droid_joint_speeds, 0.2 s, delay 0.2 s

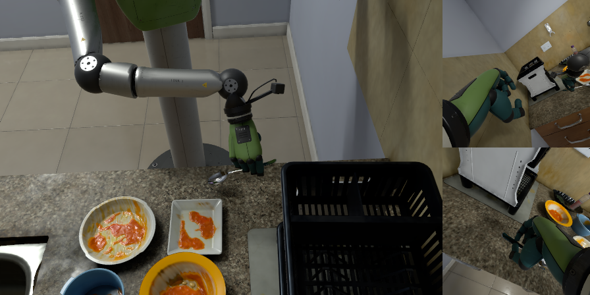R joints 72 6 -83 72 34 -75 93, 655 78 936, 7 22 -97, 95 -31 0, 0, tips 18 34 106, 19 55 107, 6 44 69, -10 41 61, -21 40 55. L joints 30 130 -37 140 126 11 -10, 431 325 1218, 59 -22 -78, -74 23 -63, 13, tips 18 -27 107, 17 -67 108, 6 -43 74, -10 -40 66, -21 -39 60. Camera 1221 -175 1753, -62 17 -76, 33 94 -6

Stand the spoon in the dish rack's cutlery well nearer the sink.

[0.08, 0.26, 0.18, 0.40, 0.03, 0.12, 0.21, 1.00, 0.000, 0.000, 0.000, 0.000, 0.000, 0.000, 0.000, 0.000, 0.000, 0.000, 0.000, 0.000, 0.000, 0.000, 0.000, 0.00, 0.00, 0.00, 0.00, 0.00, 0.00, 0.00, 0.86, 0.000, 0.000, 0.000, 0.000, 0.000, 0.000, 0.000, 0.000, 0.000, 0.000, 0.000, 0.000, 0.000, 0.000, 0.000]
